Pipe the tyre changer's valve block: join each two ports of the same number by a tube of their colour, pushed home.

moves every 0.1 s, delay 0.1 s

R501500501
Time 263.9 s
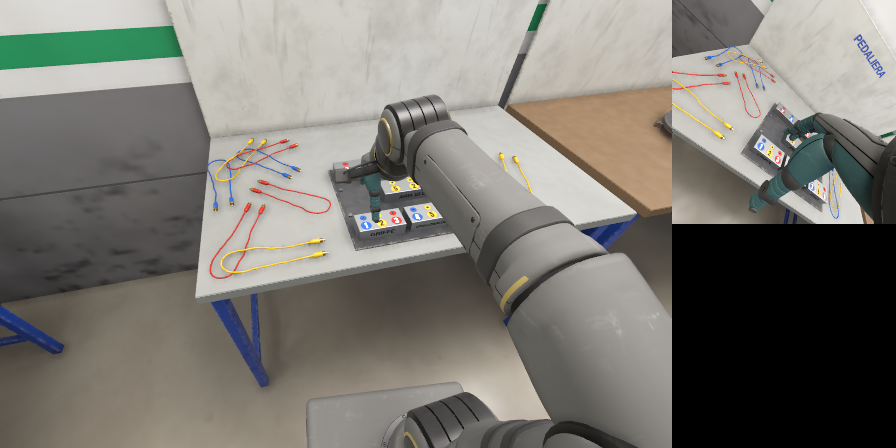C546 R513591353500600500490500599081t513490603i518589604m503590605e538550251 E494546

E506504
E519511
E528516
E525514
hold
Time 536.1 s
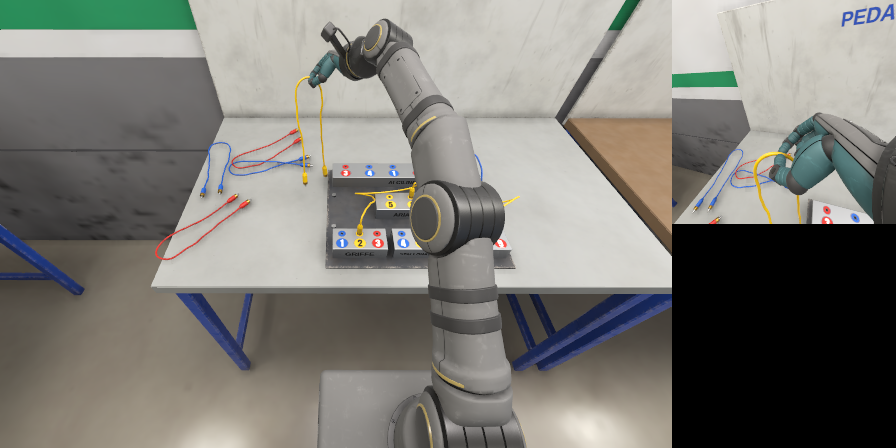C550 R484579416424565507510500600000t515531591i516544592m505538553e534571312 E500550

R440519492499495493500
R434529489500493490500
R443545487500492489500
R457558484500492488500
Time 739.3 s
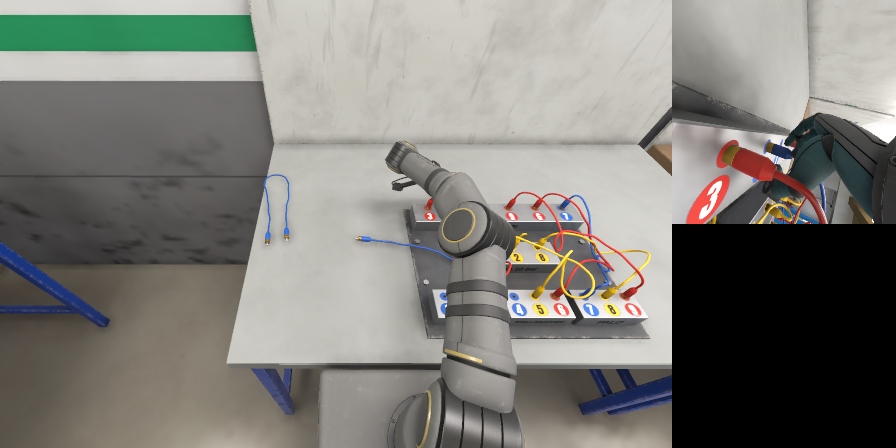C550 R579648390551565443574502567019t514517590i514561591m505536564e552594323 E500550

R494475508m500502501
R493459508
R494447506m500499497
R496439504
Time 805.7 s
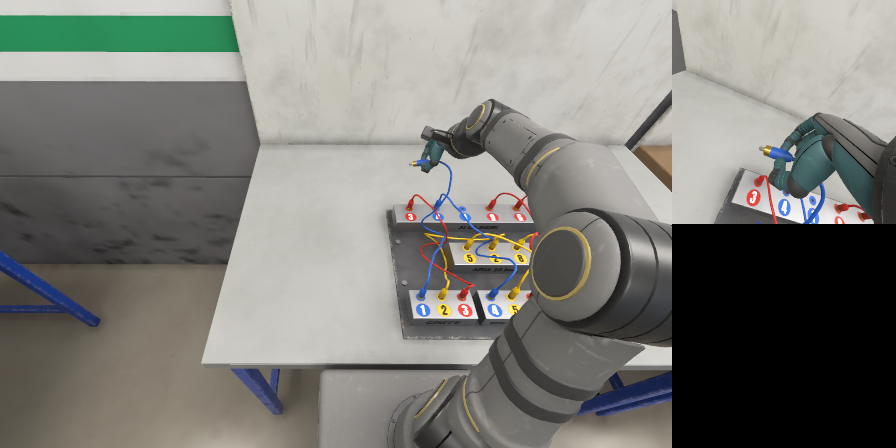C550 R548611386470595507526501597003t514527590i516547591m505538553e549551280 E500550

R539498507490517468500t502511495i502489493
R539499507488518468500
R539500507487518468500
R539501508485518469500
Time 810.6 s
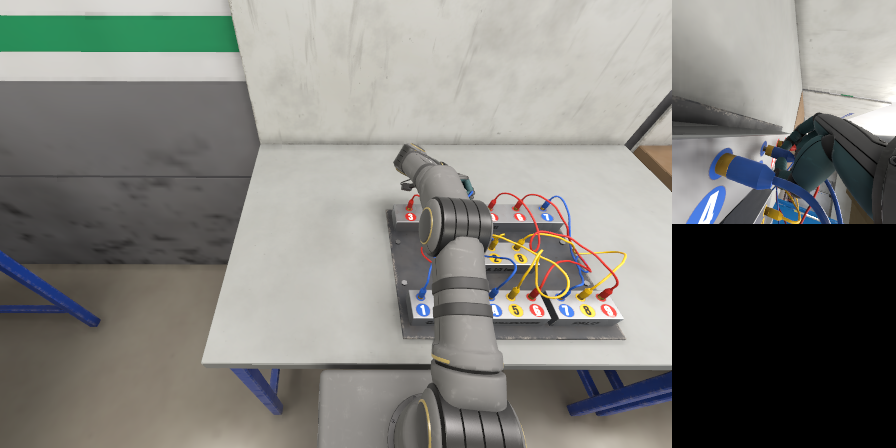C550 R585648390551566446576494565002t513528589i515548592m505538553e542589323 E500550

R497511498t506527482i507475477
R497512498i507474476
R496511499
Rt507525481i507473477
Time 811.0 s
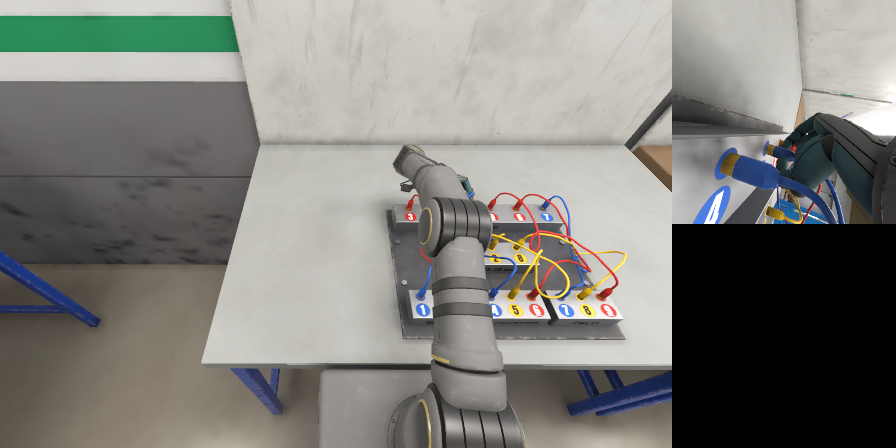C550 R585649389551566446576494564001t512530589i515549592m505538553e541590323 E500550

hold
hold
R499503499499500501500
R500500500500500500500t505520487i505477483
R501499500t502507497i502491496
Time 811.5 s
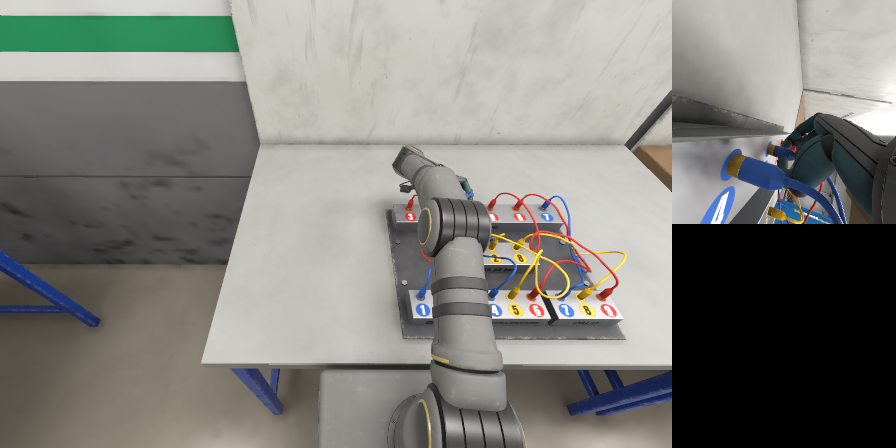C550 R585649389551566446576494564000t512531589i515550592m505538553e541590323 E500550

Rt500499500i500499500
R500500499t500499500i500501500
Rt499498500i499502500
Rt500498499i500502499
Rt500494501i499505499m500500501
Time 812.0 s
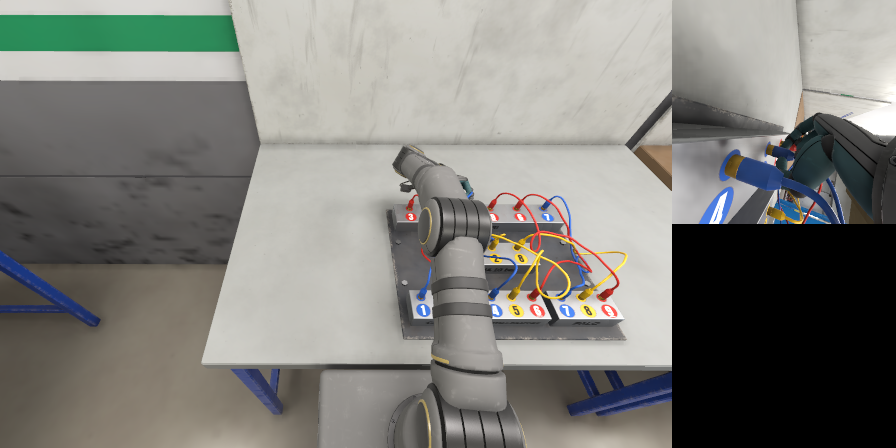C550 R585649389552566446576493564004t512528590i515552593m505538553e541589323 E500550

Rt501489501i499510498m500499505
Rt501491502i498510499m500498506
Rt501495500i499505500m500499506
Rm500500507
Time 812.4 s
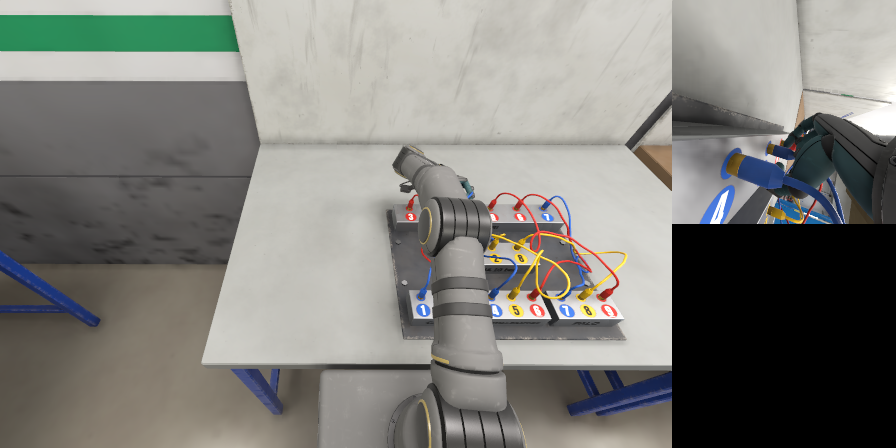C550 R585649389552566446576494564016t512520591i514560591m505536556e541589323 E500550

Rm500501507
R501500500t501499500i500499500m500501505
R500498501m500502505
R499495504
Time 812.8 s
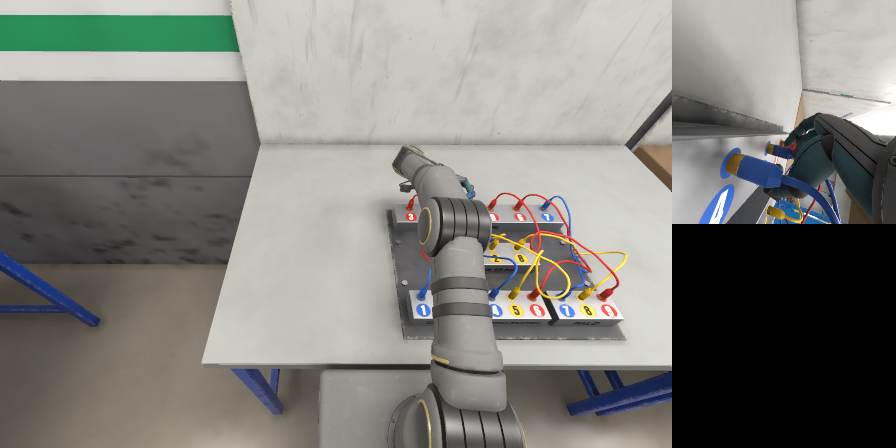C550 R585649389552566446576493565018t513518590i514561592m505536561e541589323 E500550

R496484507
R494471509t500497500i500503500
R493453508m500500499
R494439506m500499498
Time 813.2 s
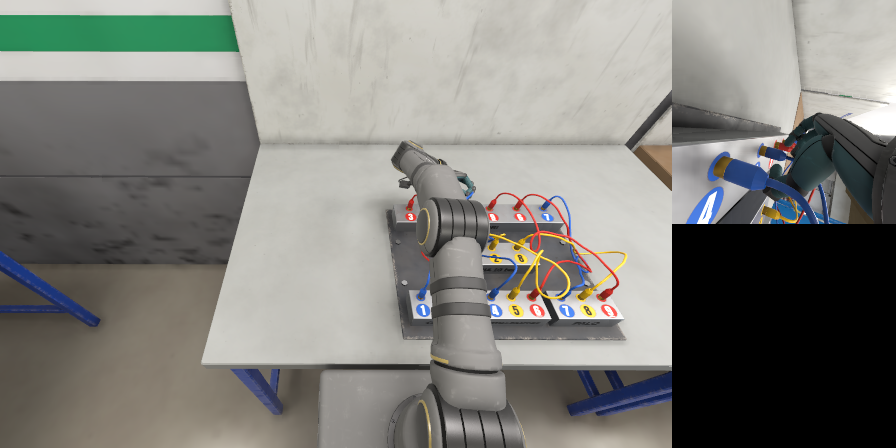C550 R583643391552566446576494564021t514517590i514562592m505538565e540589323 E500550

R496430504t499495500i499504500m500499497
R498427502t499497500i499502500
R499432501t499493501i499506501
R500441500
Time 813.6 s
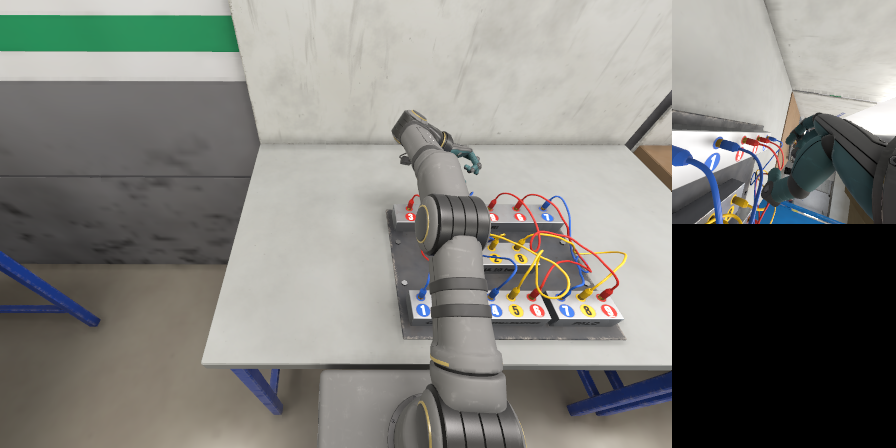C550 R582623393551566446576494565026t513512591i513566592m505537562e539586321 E500550

R500460500t500496501
Ri500502500
hold
hold
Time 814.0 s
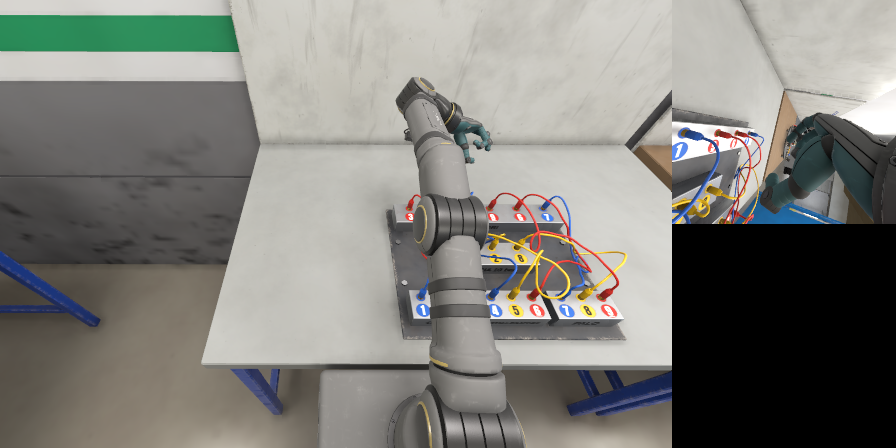C550 R582610393551567446576494564033t513508592i513570592m505537562e539587322 E500550

hold
hold
hold
hold
